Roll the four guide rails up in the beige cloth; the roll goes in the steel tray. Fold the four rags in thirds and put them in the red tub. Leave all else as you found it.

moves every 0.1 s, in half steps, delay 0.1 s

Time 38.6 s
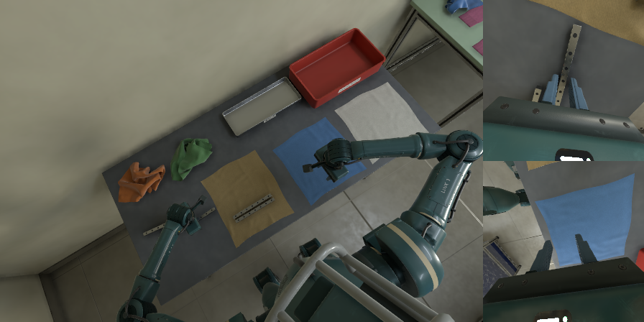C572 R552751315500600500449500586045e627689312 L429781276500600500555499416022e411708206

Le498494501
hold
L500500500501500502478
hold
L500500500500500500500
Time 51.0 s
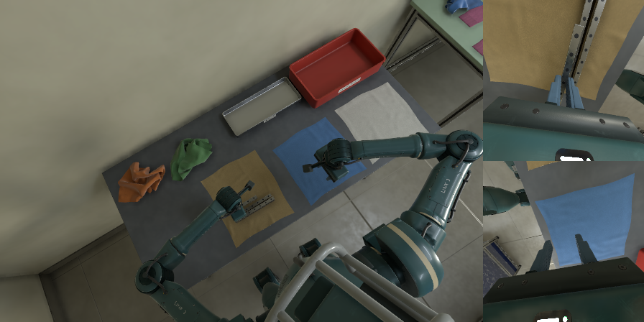C572 R552751315500600500449500586045e627689312 L473768287500600500550500414011e422708230

L556510515
L542510512502500499500
L526512508
L514518503
L507522500
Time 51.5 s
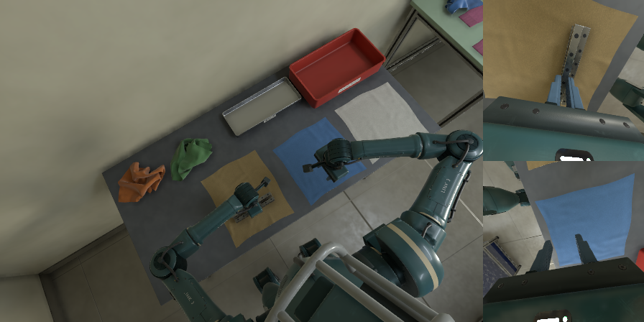C572 R552751315500600500449500586045e627689312 L484772290500600500551500414011e430711239

L503522501
L501520502
L501514502
L502506499
L501504497
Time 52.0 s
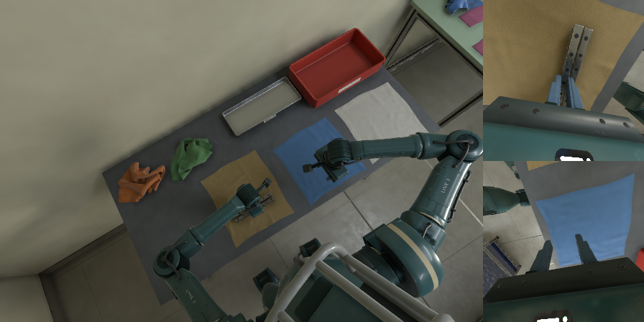C572 R552751315500600500449500586045e627689312 L485776291500600500551500414011e431714239

hold
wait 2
R500500500500500500497 L499500498
R499502498
R497502499500500500497 L501500497500498500510
R496502498 L500500500500498500506
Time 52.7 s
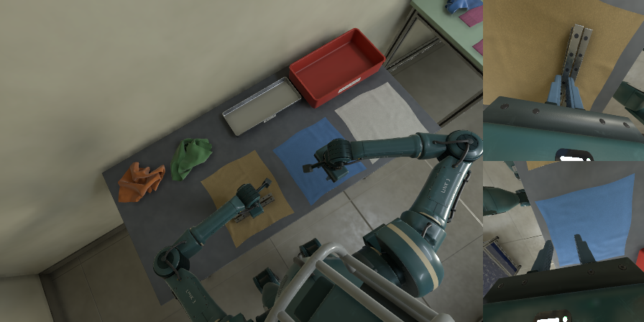C572 R552751315500600500449500586041e627689312 L485776290500600500551500414012e431714239

R497504499 L500500500
R496504498 L500498500
R495506496500500500497 L500494500500500500504
R490508492 L499486498
R482510485 L497476495500500500504
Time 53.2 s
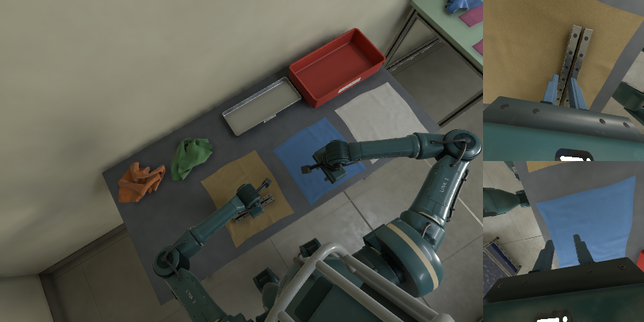C572 R551752315500600500449500586038e626689313 L485775290500600500552500414021e431714239

R468514475 L495466491
R458520467500500500497 L491464489
R450524460e439510531 L488474481
R445526456e430508531 L486488473500500500504
R442526456e428518528 L478496457
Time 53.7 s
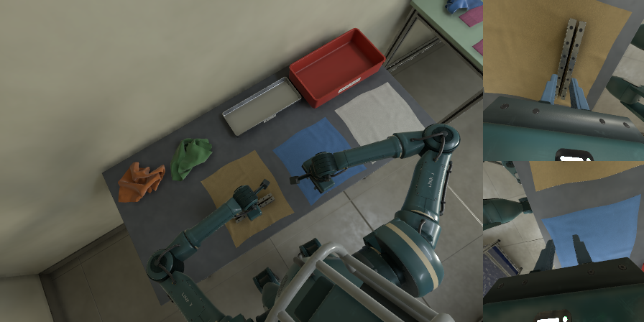C572 R541757307500600500449500586035e616692318 L483768287500600500552500414029e428710237

R444528455500500500497e428526523 L469500442
R449530459e432522519 L463504429
R456528463e437518513 L464506426497500499503
R462530469e446522507 L471506433
R466532472 L477506448
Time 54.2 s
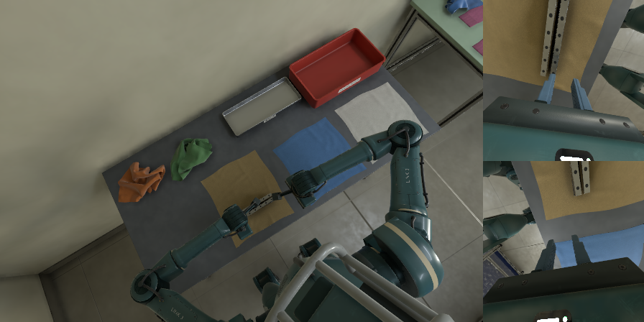C572 R528765296500600500449500586032e597696324 L475769270500600500552500414032e418710224

R467534473 L484512463500500500500
R468534475 L491518475
R470532478 L494524483
R475530482 L496528486
R482522485 L498524489
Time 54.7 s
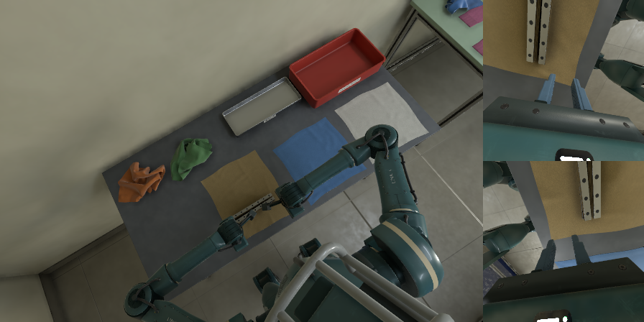C572 R519774289500600500449500586032e585703324 L472773262500600500551500414032e415710215

R489514490 L499518494
R495508496
L500504500
L500500500
hold
L500500500
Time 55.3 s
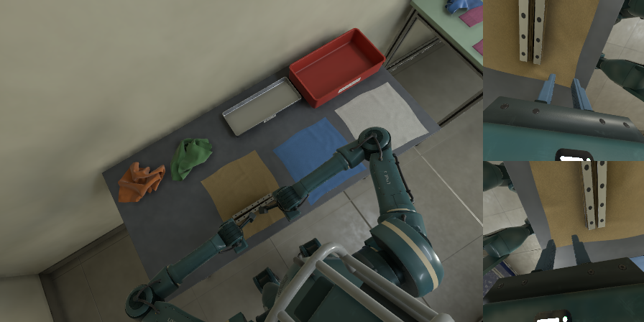C572 R517776288500600500449500586032e581706324 L471776261500600500551500414032e415712213

R500504500 L500504500
R500510500 L500510500
R502518499 L500516500
R503522501 L502520499
R503522501 L502520499
R503520501 L500518500
